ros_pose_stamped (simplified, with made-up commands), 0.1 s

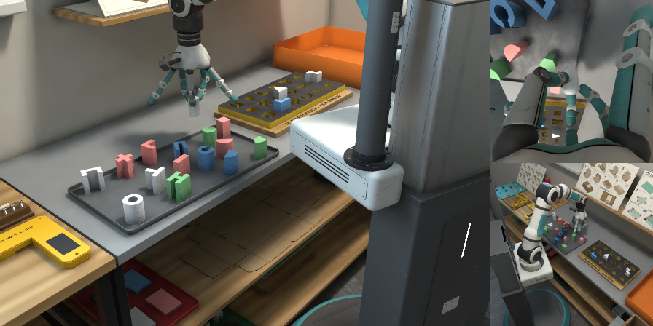R 515 294 908, 0 0 -100, 89 -45 0, 26, tips 0 -20 146, 108 -35 134, 12 17 147, -13 18 146, -109 -36 133. Base. Camera -677 764 1410, 78 -41 -48, -47 -88 -2
pose: {position: {x: 0.5154, y: 0.2936, z: 0.9084}, orientation: {x: -0.851, y: -0.525, z: 0.000, w: 0.002}}
gripper: {position: 0.0263}
thumb: {thumb_x: 0.0000, thumb_y: -0.0204, thumb_z: 0.1464}
index: {index_x: 0.1077, index_y: -0.0348, index_z: 0.1340}
middle: {middle_x: 0.0122, middle_y: 0.0170, middle_z: 0.1467}
ring: {ring_x: -0.0130, ring_y: 0.0179, ring_z: 0.1464}
little: {little_x: -0.1088, little_y: -0.0357, little_z: 0.1329}
base: {forward: 0.0000, left: 0.0000, turn_left: 0.000}

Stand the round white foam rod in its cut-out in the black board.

pose: {position: {x: 0.5316, y: 0.2611, z: 0.9117}, orientation: {x: -0.850, y: -0.526, z: -0.003, w: 0.000}}
gripper: {position: 0.0232}
thumb: {thumb_x: 0.0000, thumb_y: -0.0181, thumb_z: 0.1453}
index: {index_x: 0.1091, index_y: -0.0350, index_z: 0.1327}
middle: {middle_x: 0.0106, middle_y: 0.0152, middle_z: 0.1458}
ring: {ring_x: -0.0123, ring_y: 0.0170, ring_z: 0.1459}
little: {little_x: -0.1087, little_y: -0.0357, little_z: 0.1332}
base: {forward: 0.0001, left: -0.0001, turn_left: 0.000}
